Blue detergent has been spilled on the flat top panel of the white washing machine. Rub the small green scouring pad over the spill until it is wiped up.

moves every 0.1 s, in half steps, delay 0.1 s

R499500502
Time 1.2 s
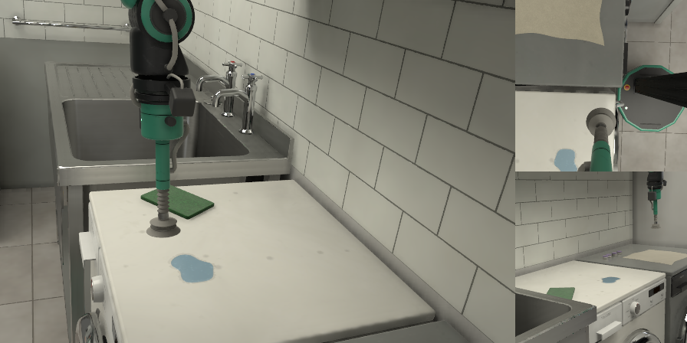C522 R479586398507599489412501452040e427454397

R496502519499494497500
R492504544500486493500
R486508575498476487500
R481512595498470485500
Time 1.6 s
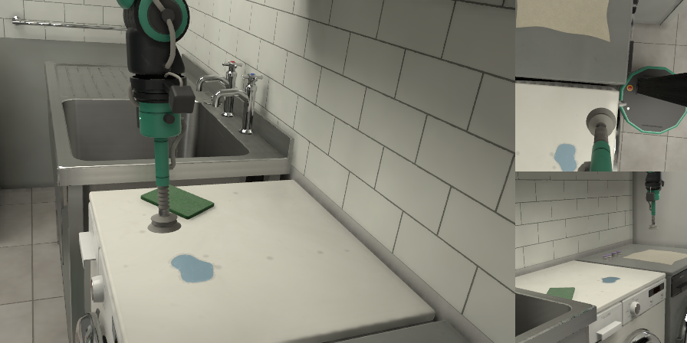C522 R478587404511599490416503447040e426454399

R478514608499466483500
R477514610499464483500
R475516608499464483500
R475516608500464481500
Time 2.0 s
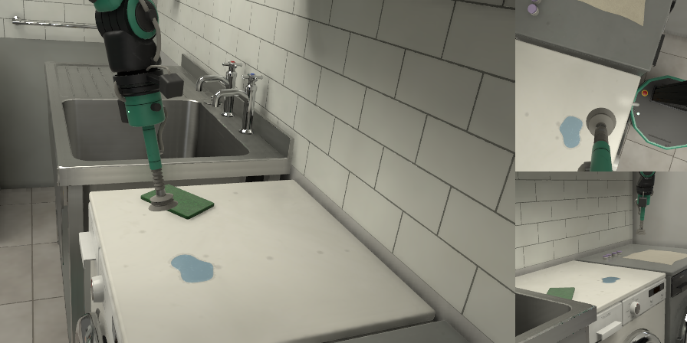C522 R474590426525596491432511427040e421455410

R475518608500464481500
R475518608499464483500
R476520607500464484500
R477520605500466484500
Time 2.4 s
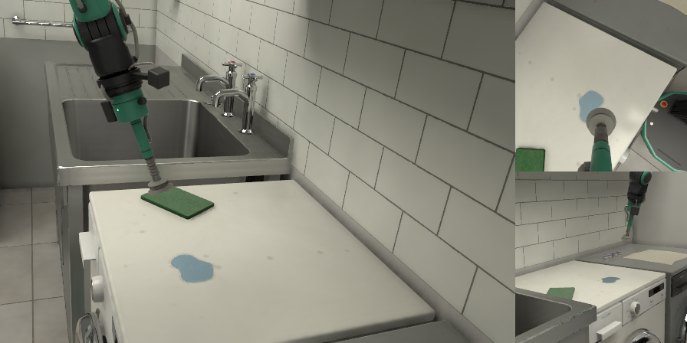C522 R469594448538592498455517412040e415461420

R477522605500464481500
R476524607500464481500
R477526605500464481500
R480528604500464484500
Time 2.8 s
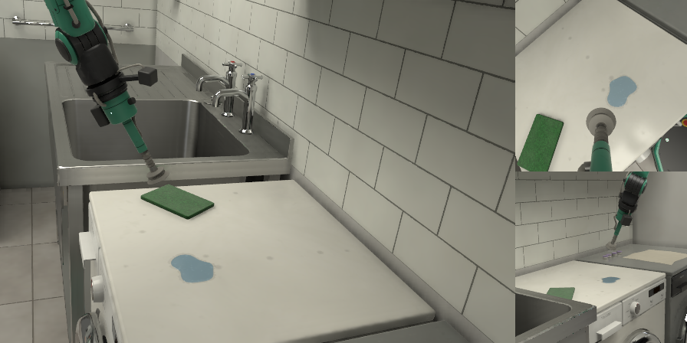C522 R465599470549587508481520404040e408470429

R483532604499464483500
R486534606499464483500
R488536602500464481500
R492540600501462482500
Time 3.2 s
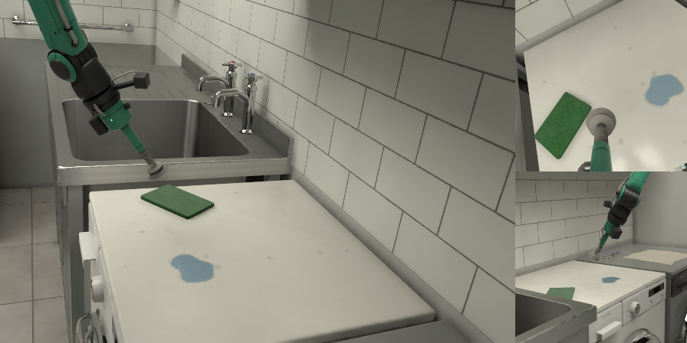C522 R461606492556581519508518402040e404482439

R498548597501464482500
R504554595499464483500
R509552582499468483500
R512544563501472487500
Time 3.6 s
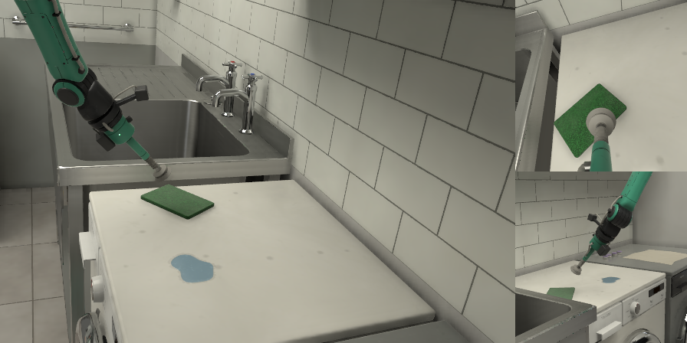C522 R461616512559574533534514407040e403498446

R511528537502482492500
R507510511502492497500
hold
hold
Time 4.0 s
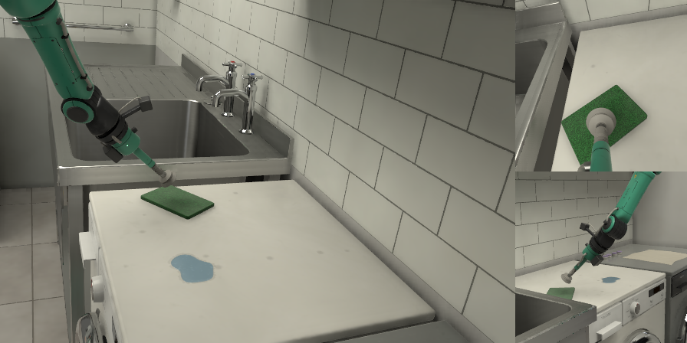C522 R463622519559571539545512411040e404509448

hold
hold
hold
R501498498
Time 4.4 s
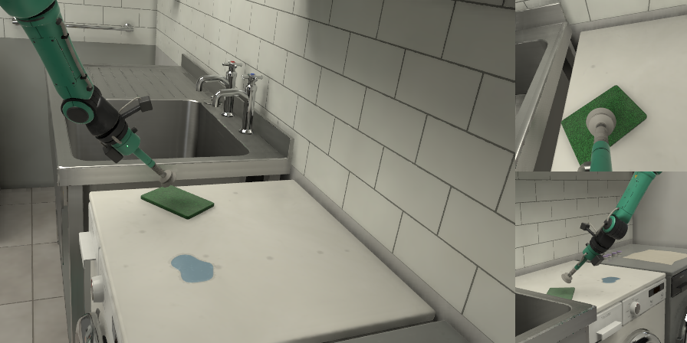C522 R463621519559571539545512411040e404509448

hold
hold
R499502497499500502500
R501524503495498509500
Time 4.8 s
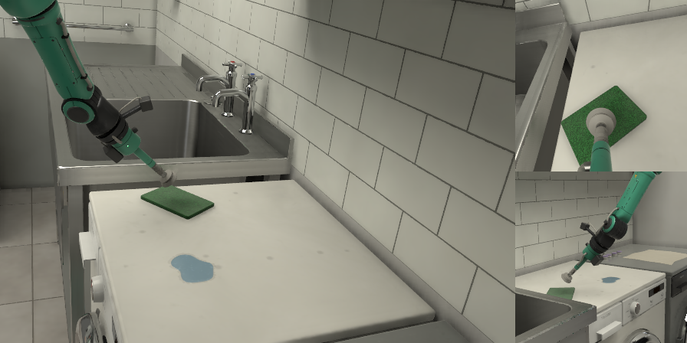C522 R463621519559571539545512411040e404509448

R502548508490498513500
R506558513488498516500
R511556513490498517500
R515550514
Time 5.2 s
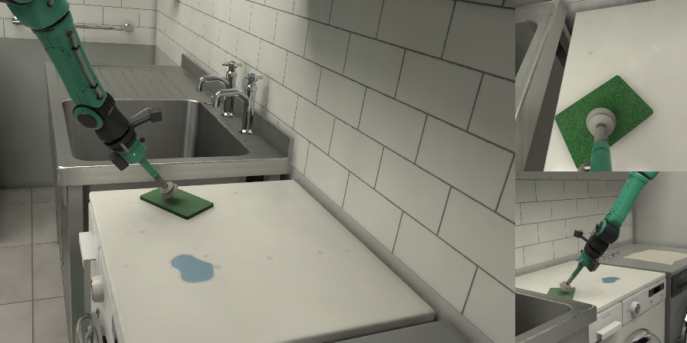C522 R464631521551578535545510411040e408513452

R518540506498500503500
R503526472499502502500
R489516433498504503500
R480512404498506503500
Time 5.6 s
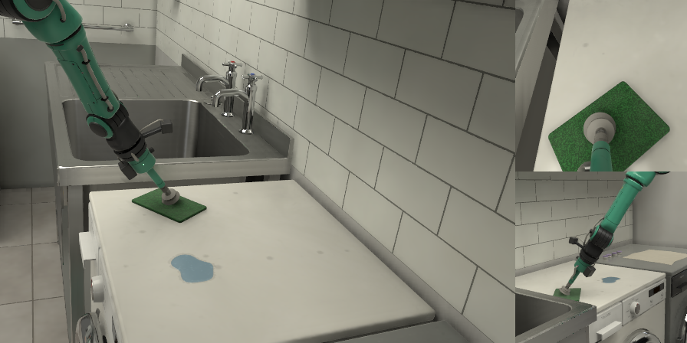C522 R466637520549581533544511411040e411519454

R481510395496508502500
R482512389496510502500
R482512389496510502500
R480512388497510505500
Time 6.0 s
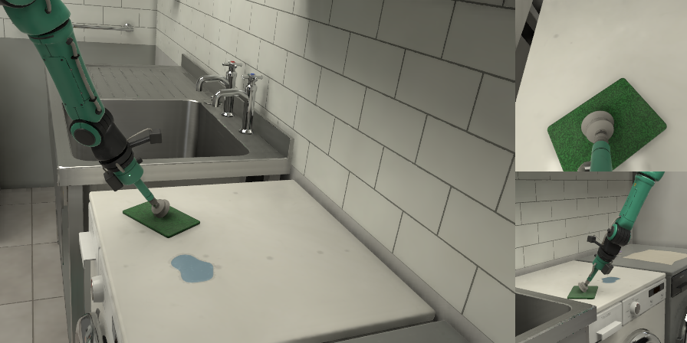C522 R463637500549582530538510408040e410513445

R480510393497510505500
R482510401496510502500
R485510416497510501500
R488510446
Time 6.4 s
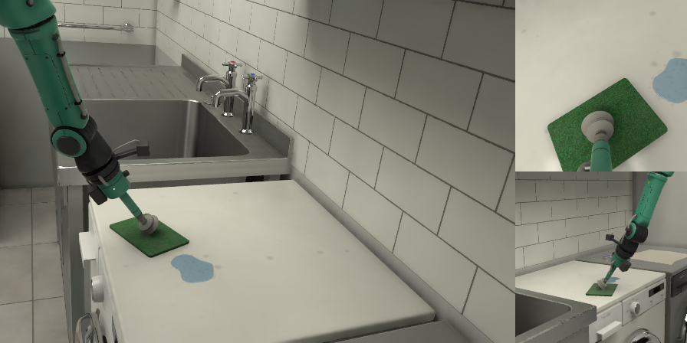C522 R461637482549583526532510406040e408509435

hold
hold
R493510491497500501500
R493508491
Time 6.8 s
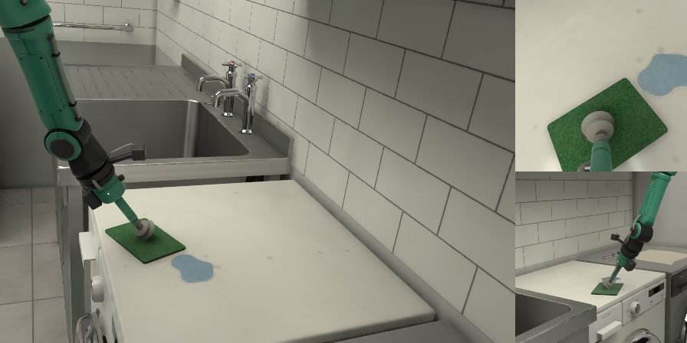C522 R460637478549584524530510405040e408508432

hold
R500508493
R529508506500504500500
R561506518501508498500
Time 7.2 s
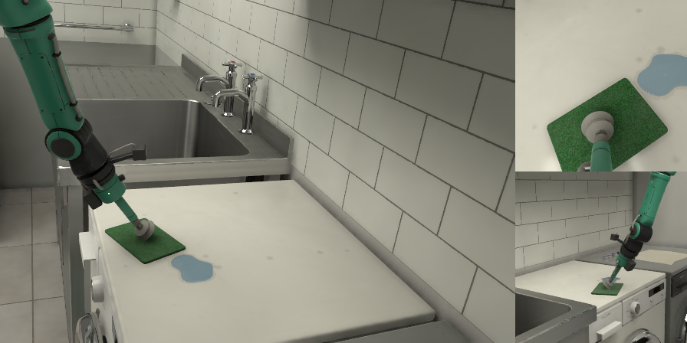C522 R460638478549584524530509405040e408508433

R578504525502508497500
R570502519502508497500
R537502496501506498500
R500502472498504499500
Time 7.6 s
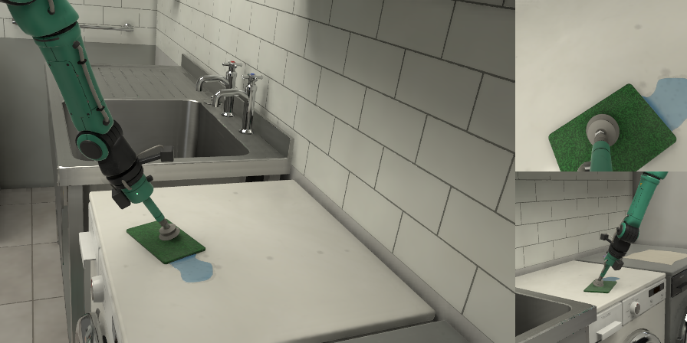C522 R474638482551583521524510403040e415511436

R478504454498504499500
R473506447500504500500
R491506457500506500500
R513508470500506500500
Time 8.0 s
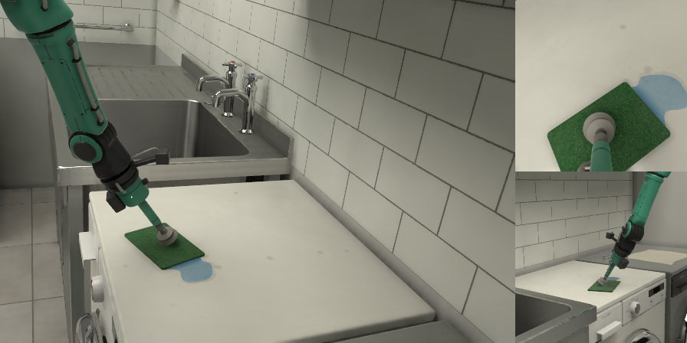C522 R472637474552583520521510403040e414510433

R534508490500506500500
R544506501501506498500
R545504503501506498500
R538502499499504497500
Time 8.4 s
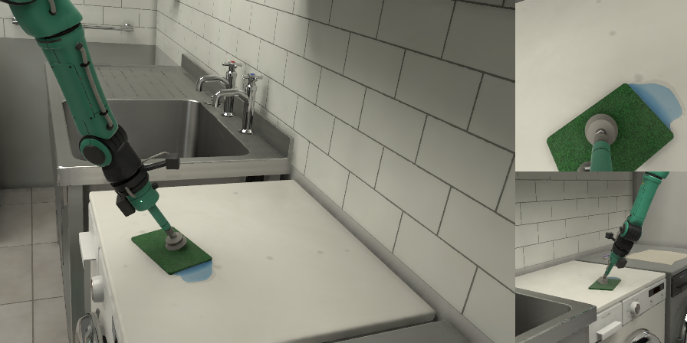C522 R479638473553583517517510402040e417511432

R514500485498504499500
R488502470500504500500
R473504456
R470508452499504502500
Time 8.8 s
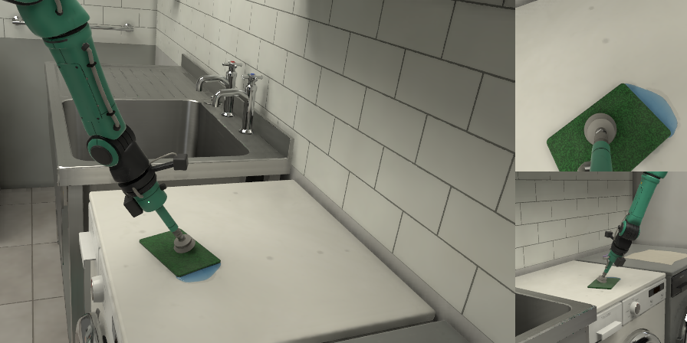C522 R481637470553583516514510401040e419510432

R490506462499506502500
R513508475500506500500
R531506491501506498500
R540504503499504497500
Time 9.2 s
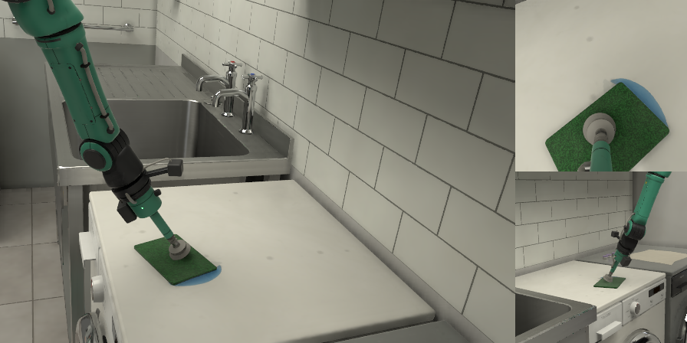C522 R481638464553583514510510401040e419510428

R545502506499504497500
R538502502501504498500
R512502488
R486502473500502500500
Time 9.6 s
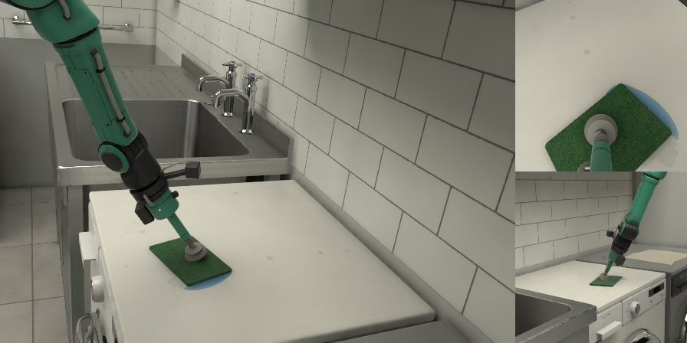C522 R489638464554583512507510401040e423511429

R471504459499504502500
R468508456499504502500
R487508462500506500500
R510508476498506499500
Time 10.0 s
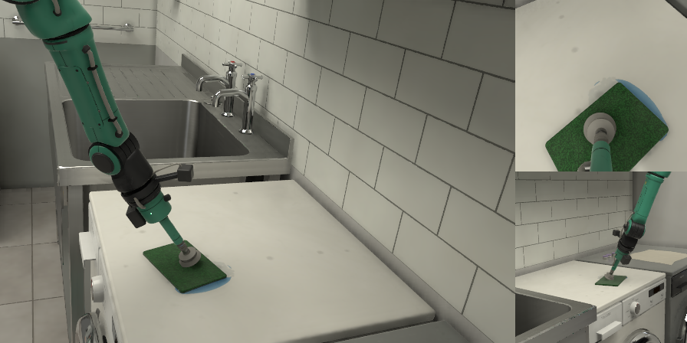C522 R485637458554583511505510401040e421510426

R530506492499504497500
R539504505499504497500
R543502509
R538500506501502498500
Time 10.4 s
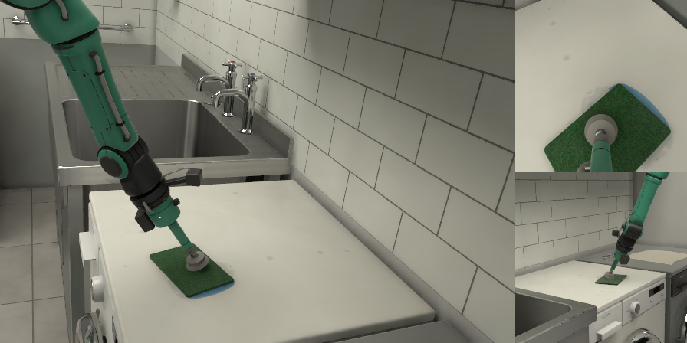C522 R491638456555583508501509400040e424511426

R512502491501502498500
R484500476501504498500
R466504463500504500500
R464508458499504502500
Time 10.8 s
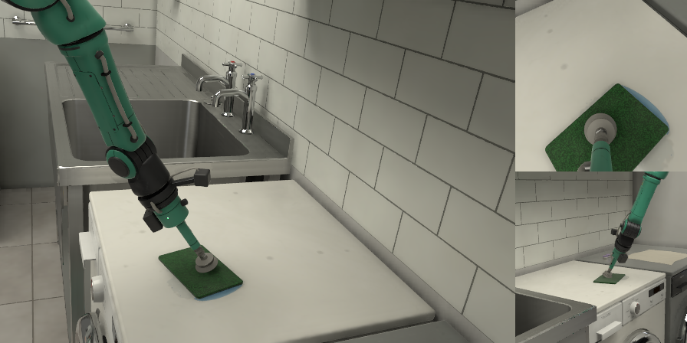C522 R493637454555583508499510401040e426511425

R485508466499504502500
R511508478500506500500
R529506494
R536504505499502497500
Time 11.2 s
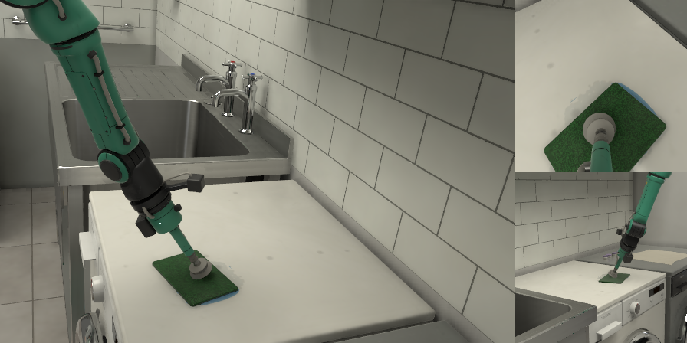C522 R493638449555583506496510401040e425510422

R541502510499502497500
R537502508
R510502494
R480502479500502500500
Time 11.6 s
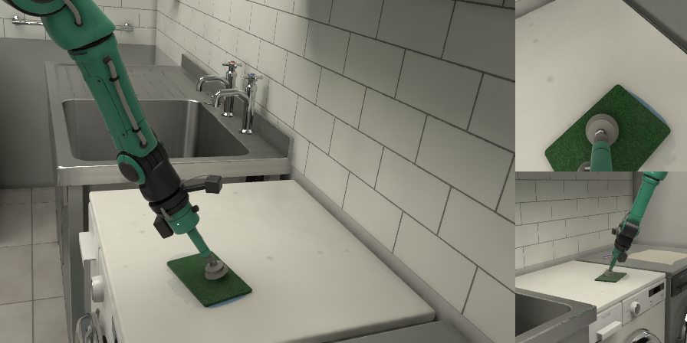C522 R500638450556583505495510401040e429512424

R463504464500504500500
R463508460499504502500
R484508467499504502500
R510508480500506500500
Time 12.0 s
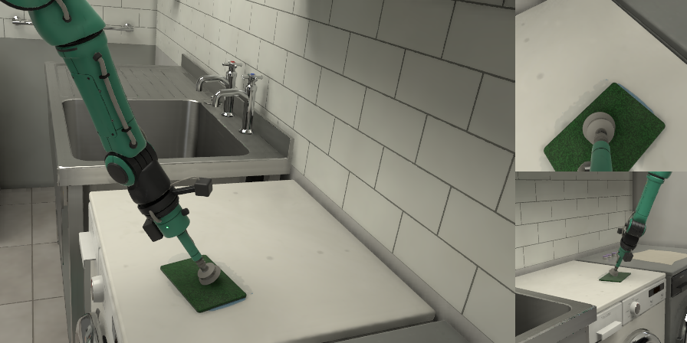C522 R496637444555583504492510401040e427510421

R528506496
R535504507499502497500
R538502514
R535502512
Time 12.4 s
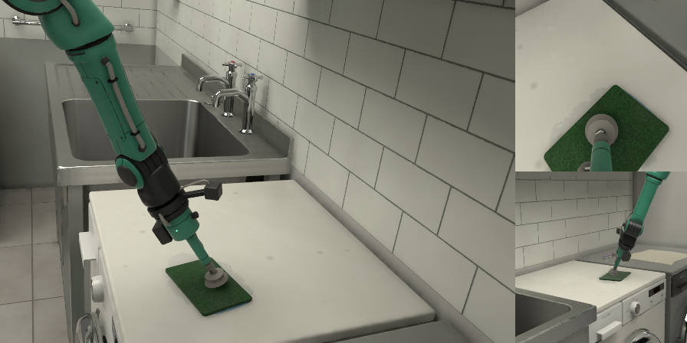C522 R501638444556583502490510401040e430512421

R508502498
R479502481500502500500
R466504468500504500500
R469508465499504502500
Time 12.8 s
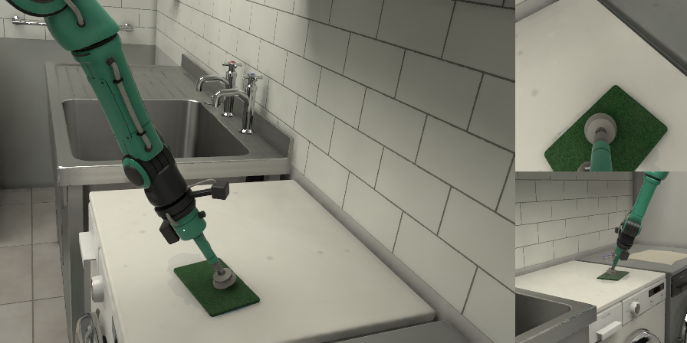C522 R503637443556583502489510401040e431512421

R494508475500504500500
R519506488
R525506496499502497500
R521504501499502497500
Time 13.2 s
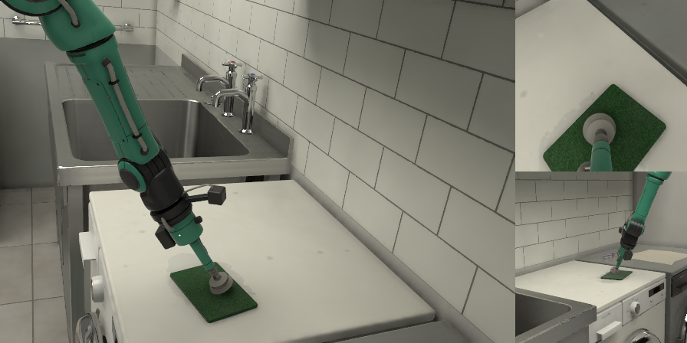C522 R503638439556583501487510401040e431511419

R511502502
R506500501
hold
hold
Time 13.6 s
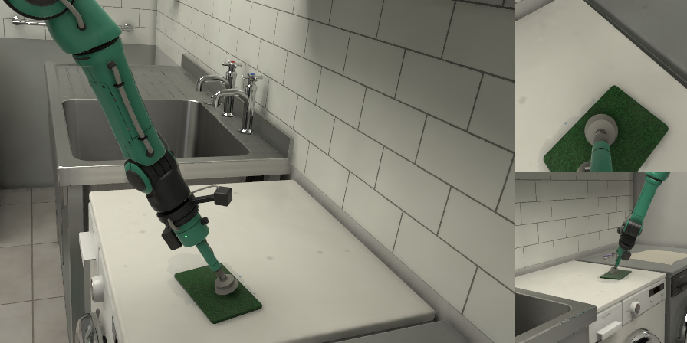C522 R505638439556583500486510401040e432512419

hold
hold
hold
hold
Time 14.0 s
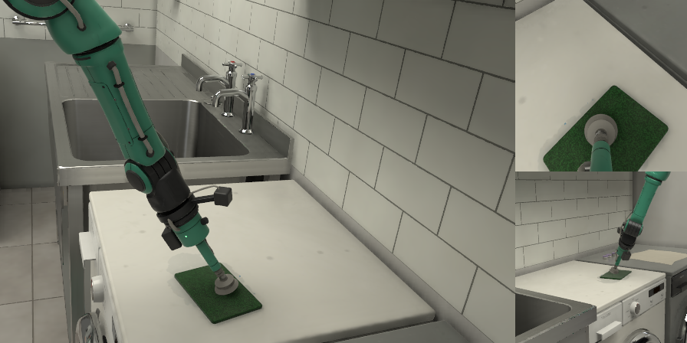C522 R505638439556583500486510401040e432512419

hold
R470502524500492500500
R440502550500486500500
R424506569499480502500
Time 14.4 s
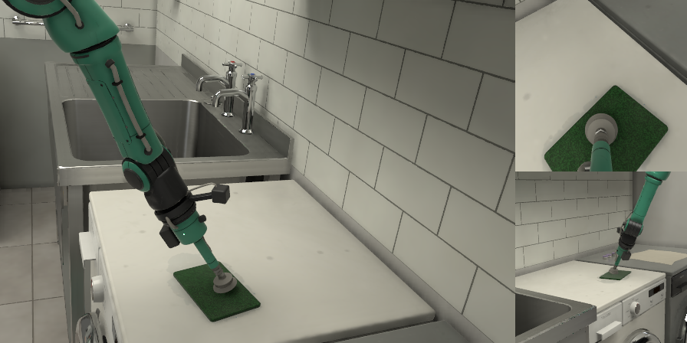C522 R502637442556583502489510401040e431512419

R428506574499480502500
R432506578499478502500
R434506580500478500500
R435506582500478500500
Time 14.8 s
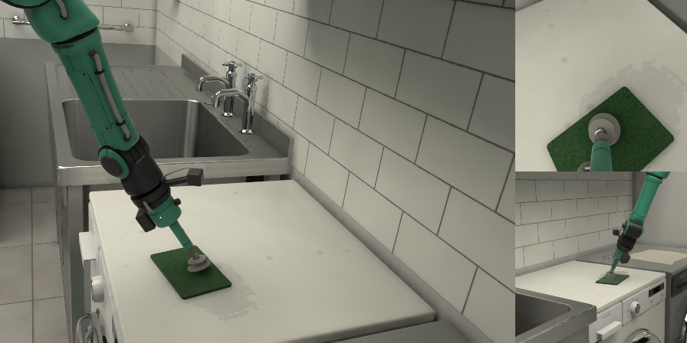C522 R489637457554583510503509400040e424510425

R435506582500478500500
R433506581500478500500
R434506580501478498500
R440504574501480498500
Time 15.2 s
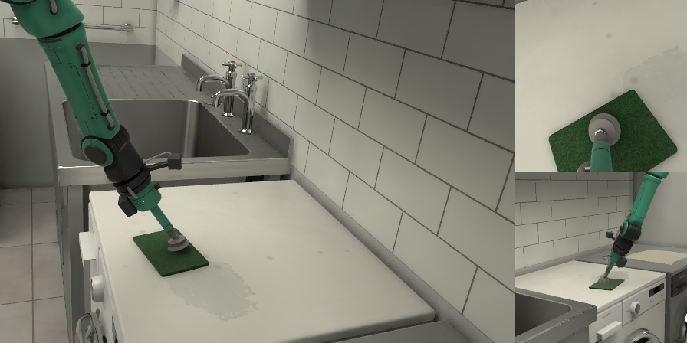C522 R477638473553583517518509402040e418510432

R450506561500482500500
R469506537
R485506514502496501500
hold
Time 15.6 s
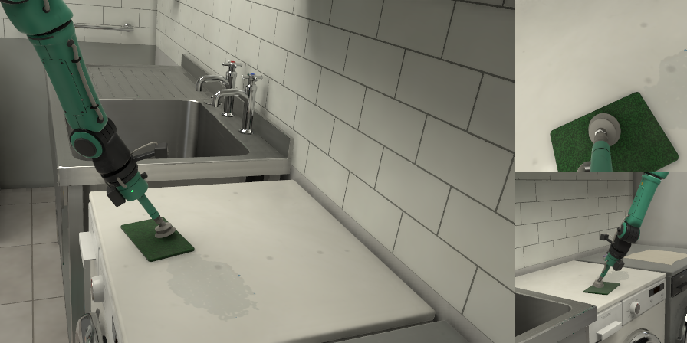C522 R470638484551583522527509404040e413511437

hold
R484486495502498497500
R475464492502498492500
R468434488504498489500
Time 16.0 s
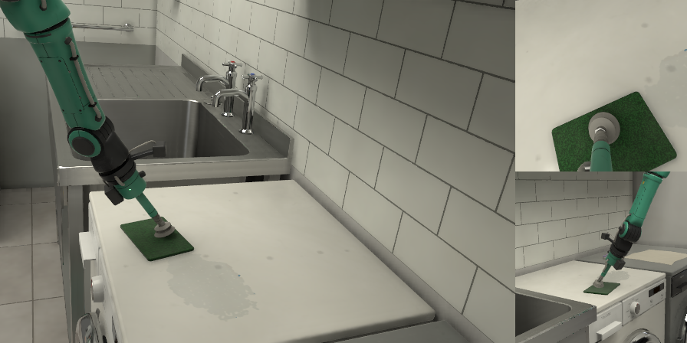C522 R468636483551582524528510405040e412510436

R469410486506498485500
R474396489509498485500
R480400490506498485500
R489408496505500487500
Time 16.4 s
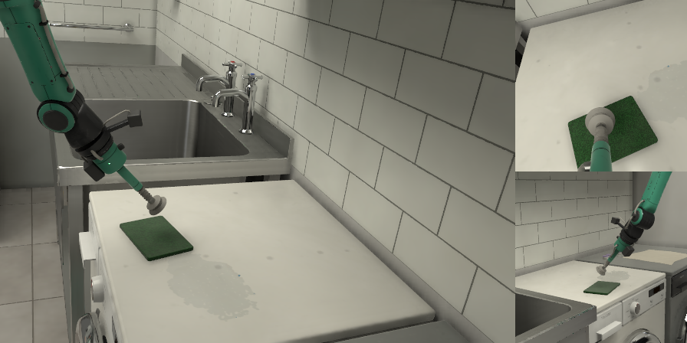C522 R463618481559576529531512406040e404498429

R495424497504500489500
R498456499
R502482501
R502498501500500500500
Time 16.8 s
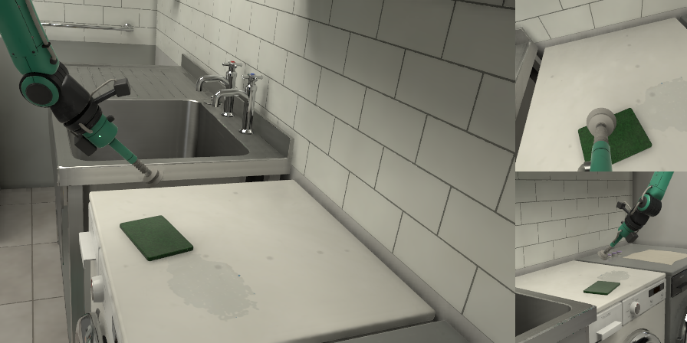C522 R461605480563571531532512406040e399487424

hold
hold
hold
hold
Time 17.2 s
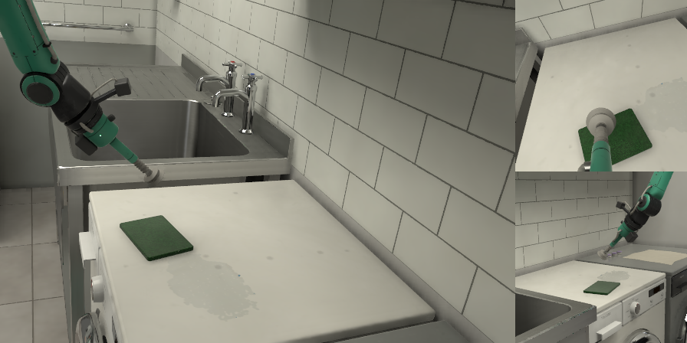C522 R462605480563571531532512406040e399487424

hold
R501500503
hold
hold
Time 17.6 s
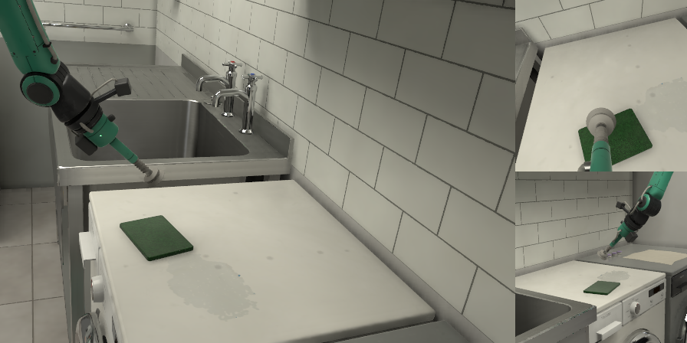C522 R462605480563571531532512406040e399487424

hold
hold
hold
hold
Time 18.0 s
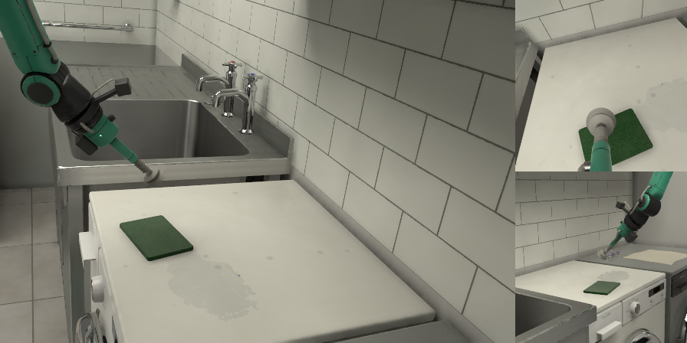C522 R462605481563571531532512406040e399487424

hold
hold
hold
hold
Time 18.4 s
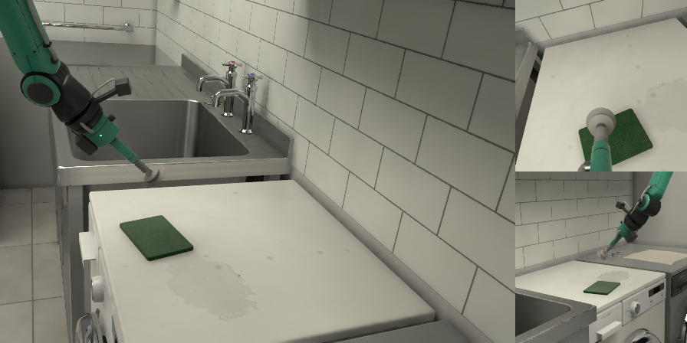C522 R462605481563571531532512406040e399487424

hold
hold
hold
hold
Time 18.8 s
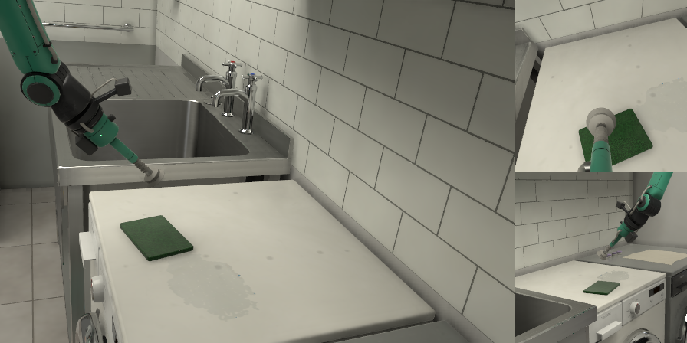C522 R462605481563571531532512406040e399487424

hold
hold
hold
hold
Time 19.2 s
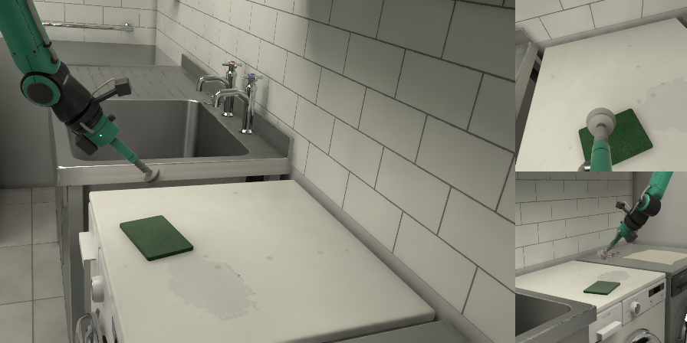C522 R462605481563571531532512406040e399487424

done
